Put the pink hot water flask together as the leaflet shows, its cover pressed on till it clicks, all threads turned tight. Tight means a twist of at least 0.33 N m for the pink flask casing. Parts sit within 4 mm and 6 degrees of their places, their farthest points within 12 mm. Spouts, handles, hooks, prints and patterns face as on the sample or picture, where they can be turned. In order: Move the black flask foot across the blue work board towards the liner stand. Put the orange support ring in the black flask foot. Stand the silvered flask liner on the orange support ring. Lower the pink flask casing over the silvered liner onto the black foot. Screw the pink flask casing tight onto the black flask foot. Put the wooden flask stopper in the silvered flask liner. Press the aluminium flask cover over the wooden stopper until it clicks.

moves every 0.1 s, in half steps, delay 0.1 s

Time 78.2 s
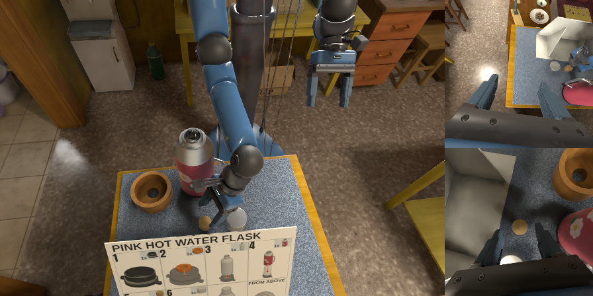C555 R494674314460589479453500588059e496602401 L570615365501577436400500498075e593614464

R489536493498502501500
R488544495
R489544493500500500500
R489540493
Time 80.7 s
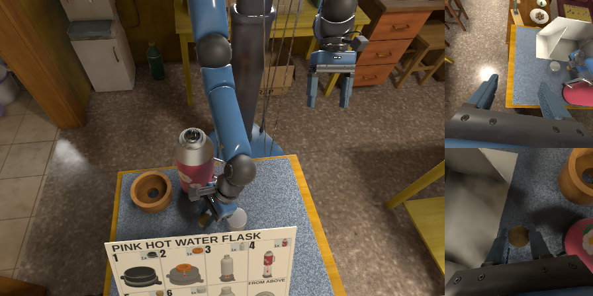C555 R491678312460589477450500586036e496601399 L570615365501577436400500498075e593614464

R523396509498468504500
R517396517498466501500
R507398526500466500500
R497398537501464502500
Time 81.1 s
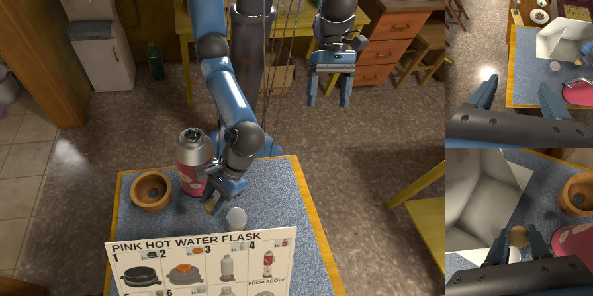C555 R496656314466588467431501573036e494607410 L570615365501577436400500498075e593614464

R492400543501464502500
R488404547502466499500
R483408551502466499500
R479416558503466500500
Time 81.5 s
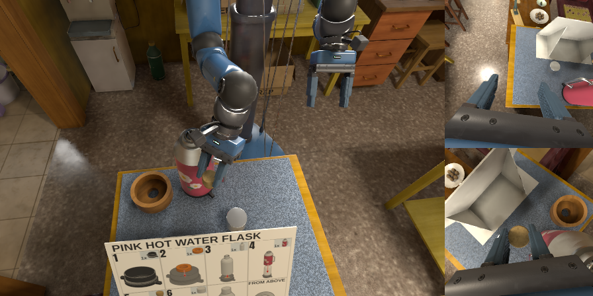C555 R494634323476588459414500552036e491610420 L570615365501577436400500498075e593614464

R475424566503466500500
R467442575503468500500
R461462578503472500500
R467482566502480499500
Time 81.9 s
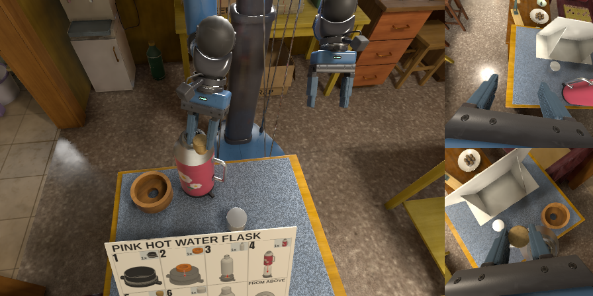C555 R489618338487589456404500528036e487613428 L570615365501577436400500498075e593614464

R475498545500488500500
R485504523
hold
hold
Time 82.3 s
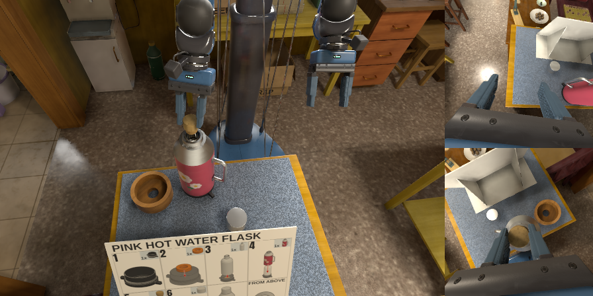C555 R483616349492589455402500518036e485614437 L570615365501577436400500498075e593614464

hold
hold
hold
R500516503
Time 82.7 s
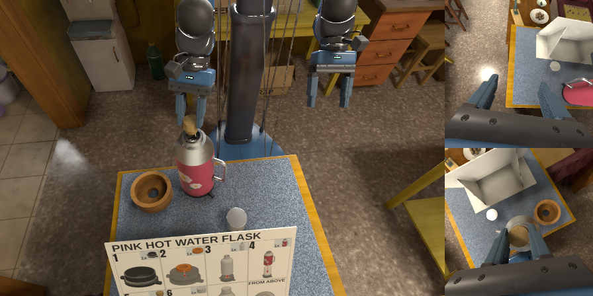C555 R483616348492589455402500518036e485614437 L570615365501577436400500498075e593614464

R500532503
R500534500
R500528500
R500524500
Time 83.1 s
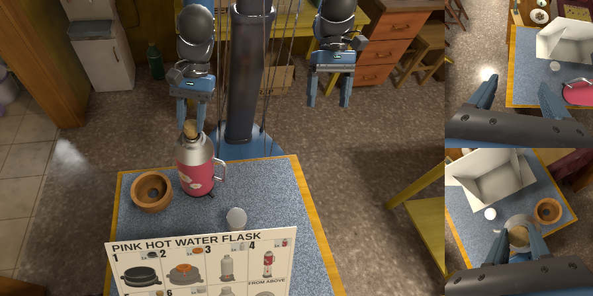C555 R483621349492589455402500518036e484614441 L570615365501577436400500498075e593614464

R500526500
R499528498503500500500
R497528497
R499522496 L499500496
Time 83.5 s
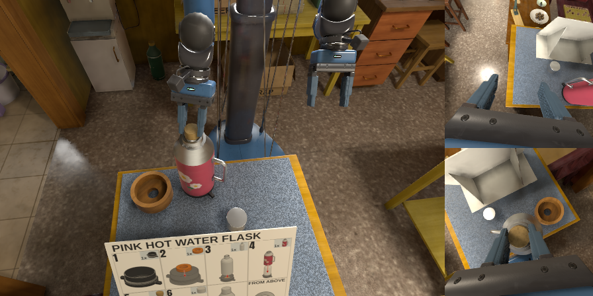C555 R483625349492588454402500518036e484614443 L570615365501577436400500498075e593614464

R499522498
hold
hold
R499510498
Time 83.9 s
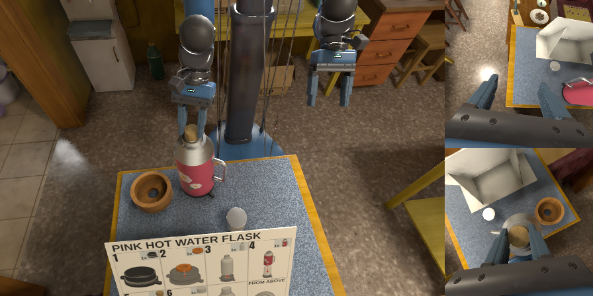C555 R483626348491588454402500518036e484614444 L570615365501577436400499498075e593614464

R500504500504500499523
R500502500
hold
hold
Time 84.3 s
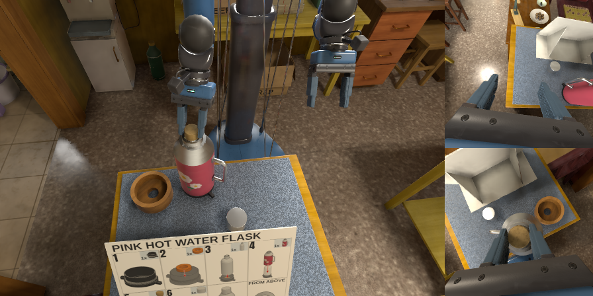C555 R483626348492589455402500518046e484615443 L570615365501577436400500498075e593614464

hold
hold
hold
hold
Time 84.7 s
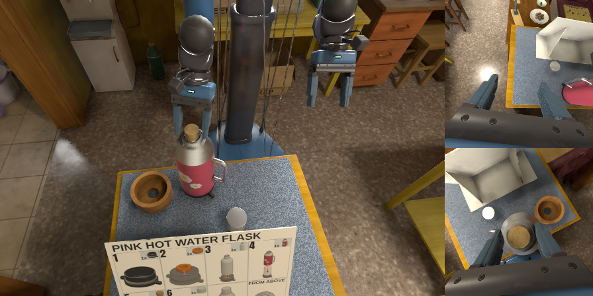C555 R483626349492589455402500518059e484614443 L570615365501577436400500498075e593614464

R499500498
hold
hold
R500498500
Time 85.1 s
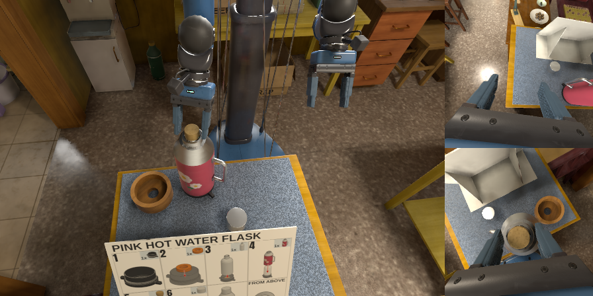C555 R483626348492589455402500518059e484614443 L570615365501577436400500498075e593614464

hold
hold
hold
R501482504
R501462510
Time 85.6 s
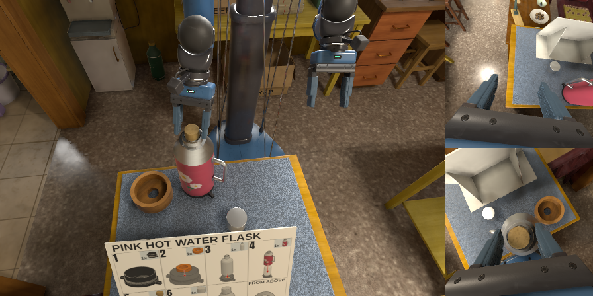C555 R483626348492589455402500518059e484614443 L570615365501577436400500498075e593614464

R503446513
R507442505498502501526
R512468468493510501500
R518500432489516502500
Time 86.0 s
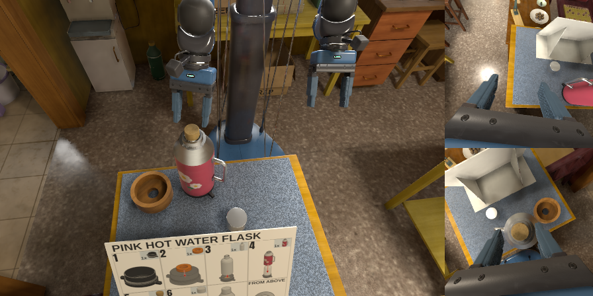C555 R484615350491589455402500519059e485614438 L570615365501577436400500498075e593614464

R526524417488518505500
R532538417490520503500
R539552429491518502500
R548562443494516502500
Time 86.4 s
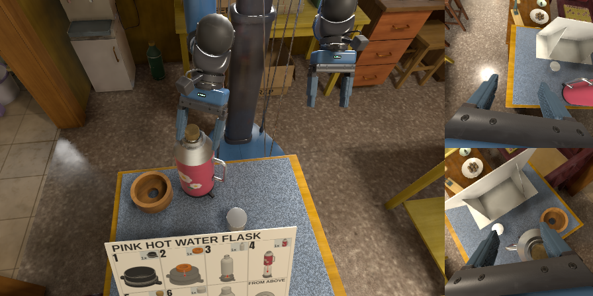C555 R489619334483585450405500532083e487613429 L570615365501577436400500498075e593614464

R553568454497514500500
R555570463499512498500
R558574469500512500500
R559578473502512499500
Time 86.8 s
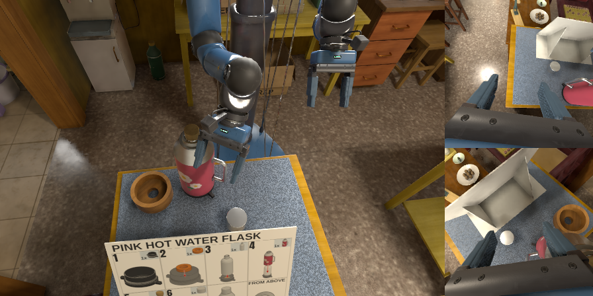C555 R500633323476583450410500543085e491611423 L570615365501577436400500498075e593614464

R556578476500510497500
R551580480499510498500
R546586487500510500500
R539588490500512500500
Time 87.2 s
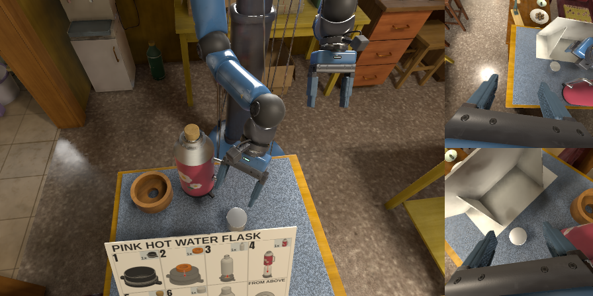C555 R513651317472584453414500551085e497609418 L570615365501577436400500498075e593614464

R523588499496512501500
R509586508494510502500
R499568514494508502500
R493542514496506501500
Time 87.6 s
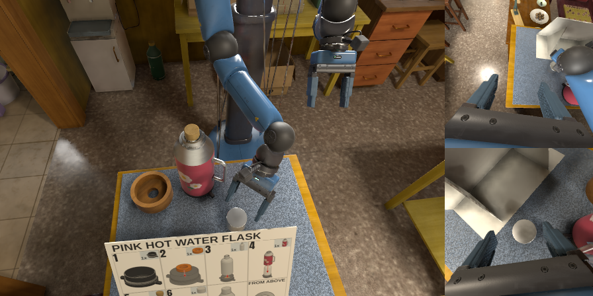C555 R518670316466582454419500558085e501607413 L570615365501577436400500498075e593614464

R494520508
hold
hold
hold
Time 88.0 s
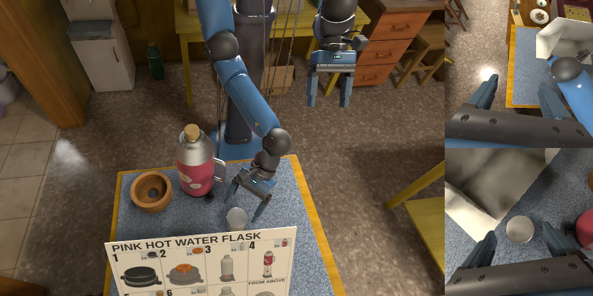C555 R517676318465581453420500560085e502607413 L570615365501577436400500498075e593614464

R496518495
R492538491
R491542489
R491540489
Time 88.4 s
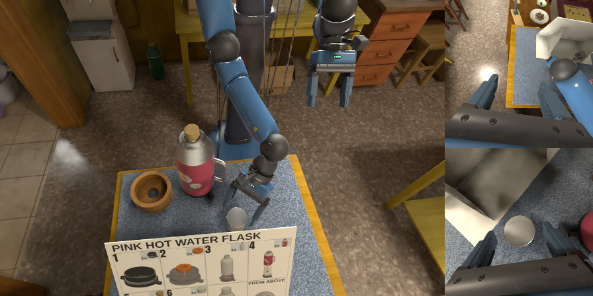C555 R516682317465581453420500560085e502606411 L570615365501577436400500498075e593614464

R491536489
R492530491500500500460
R496518493500500500460
R500506497500500500460
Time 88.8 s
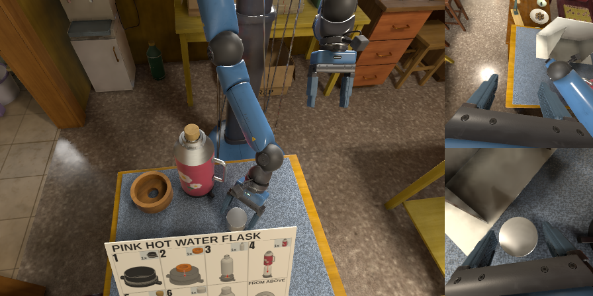C555 R514689314465581453420500561085e504602405 L570615365501577436400500498075e593614464

R500502500
hold
R500498500500500500460
R500498500500500500460
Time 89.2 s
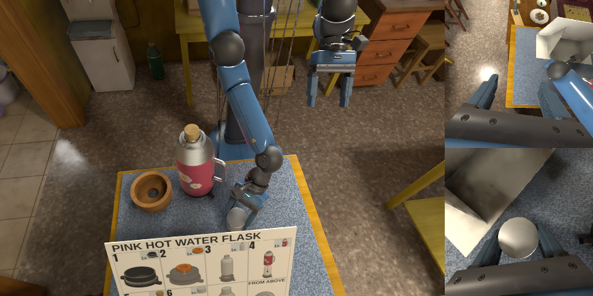C555 R514690314465581453420500560063e505601403 L570615365501577436400500498075e593614464

R501500502500500500490
R501500502500500500490
R500498500500500500490
hold
R498500501
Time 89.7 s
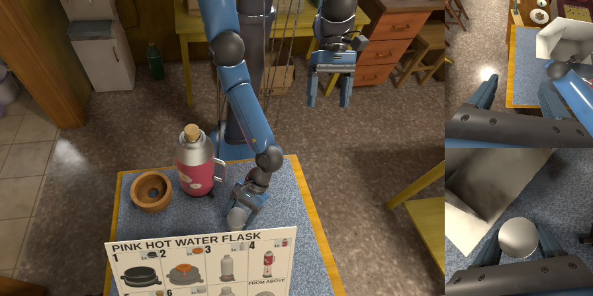C555 R514690314465581453420500560062e505601403 L570615365501577436400500498075e593614464

hold
hold
hold
R501500502
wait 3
R500478500
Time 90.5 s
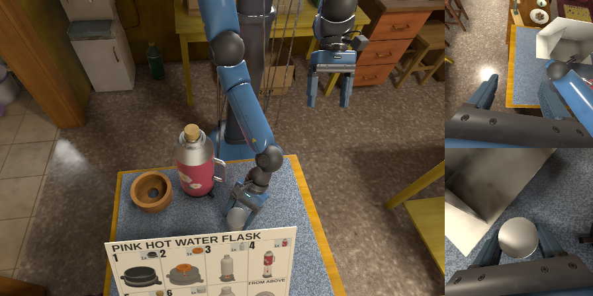C555 R514690314465581453420500561062e505601403 L570615365501577436400500498075e593614464

R500454500
R502432499500498500500
R503416497
R503404497500498500500
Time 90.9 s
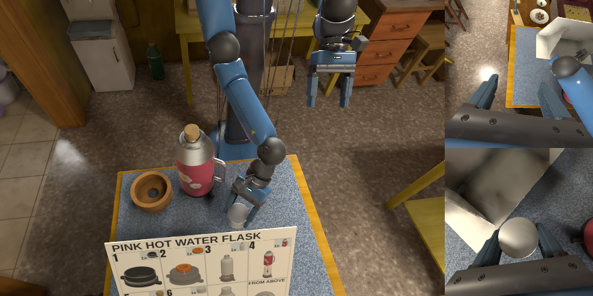C555 R515678314465581453420500560062e502605409 L570615365501577436400500498075e593614464

R502398499
R492396507500496503500
R482398516
R471400525500498500500
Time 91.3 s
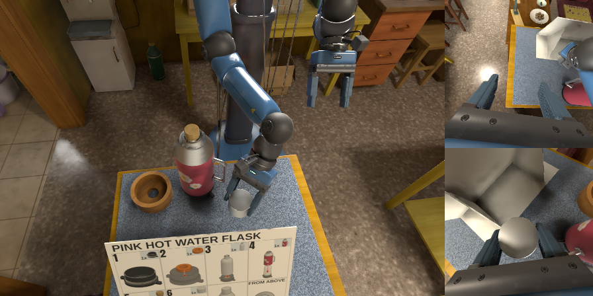C555 R514656315466581452418500558062e499608414 L570615365501577436400500498075e593614464

R464404531500496500500
R459406535
R457408536501498502500
R457410536501498502500
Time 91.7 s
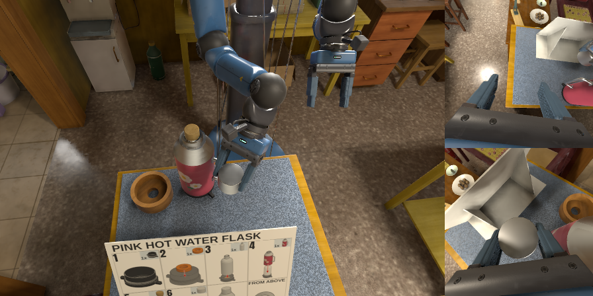C555 R506634322468581451417501555062e495610421 L570615365501577436400500498075e593614464

R456412541500498503500
R449426551498496501500
R441442561500496500500
R435464569
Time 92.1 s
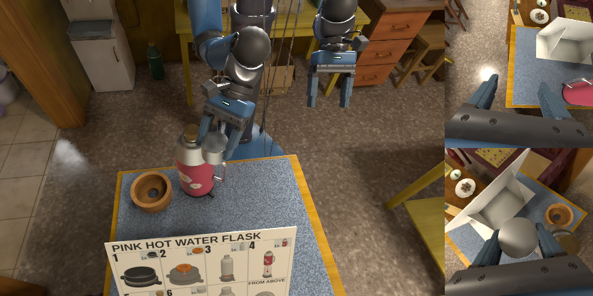C555 R496617333469581450415501552062e492612425 L570615364501577436400499498075e593614464

R435484572501498502500
R449498560
R464502541501498502500
R483502520
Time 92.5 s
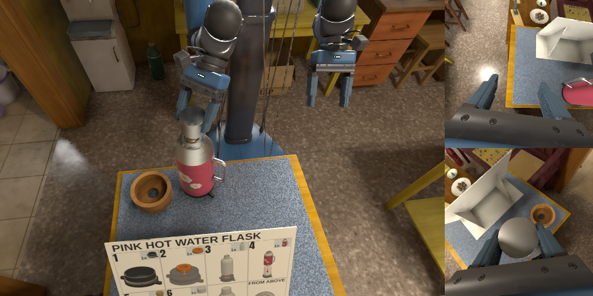C555 R484613347470581449414500551062e486614437 L570615365501577436400500498075e593614464

R495500504500500500500
hold
hold
R500518500
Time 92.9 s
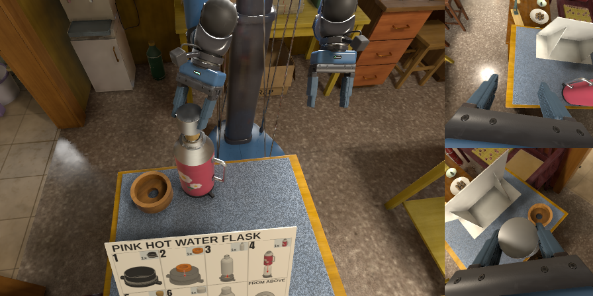C555 R482614348470581449414500550062e485614440 L570615365501577436400500498075e593614464

R500536503
R500542503
R500540500
R500532500
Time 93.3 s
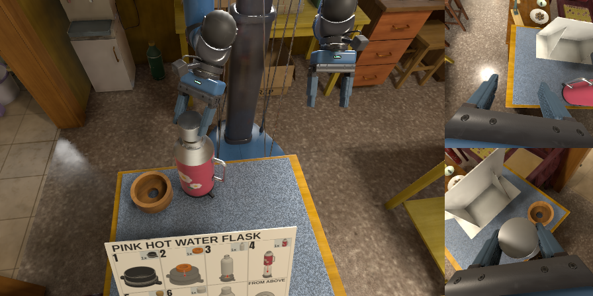C555 R482621348470581450414500550062e484614444 L570615365501577436400500498075e593614464

R500528500
R500524500
R499522498
R499522498
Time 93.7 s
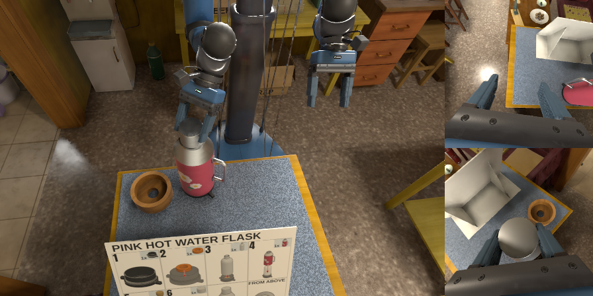C555 R482626348470581449414500550062e484614448 L570615365501577436400500498075e593614464

R497528497
hold
hold
hold
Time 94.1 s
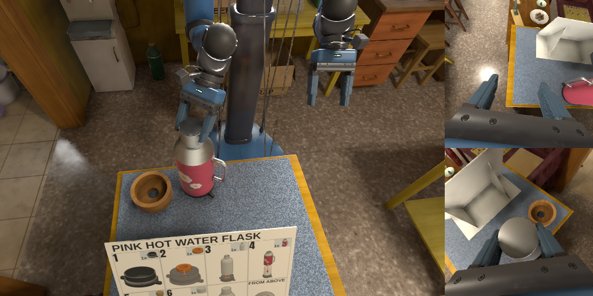C555 R482627348470580448414500551062e483614448 L570615366501577436400499498075e593614464

hold
R497534497
R496540495
R496542495
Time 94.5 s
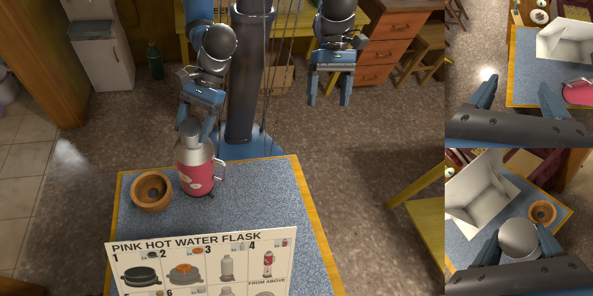C555 R482627348469579447414501551062e483614449 L570615366501577436400499498075e593614464

hold
hold
R498504491502500499500
hold
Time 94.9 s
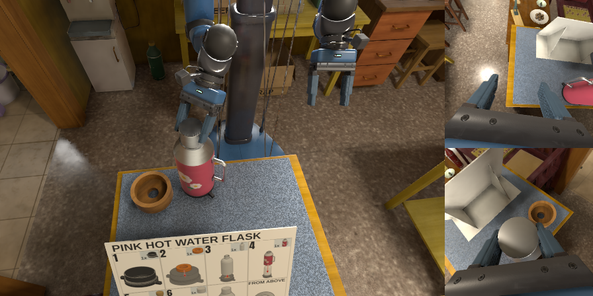C555 R482627348469579447414500551062e483614449 L570615366501577436400499498075e593614464

L498500494
R499506498
hold
R500506500
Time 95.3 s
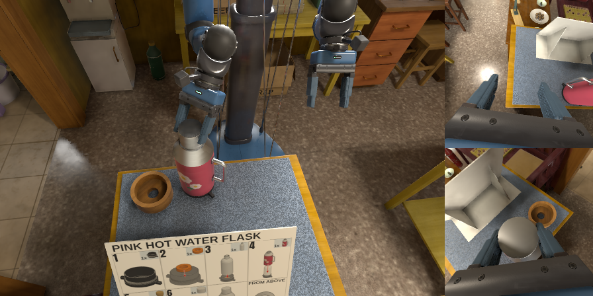C555 R482627347469579447414500551062e483615448 L570615365501577436400500498075e593614464

R500502503
R501500504
hold
hold
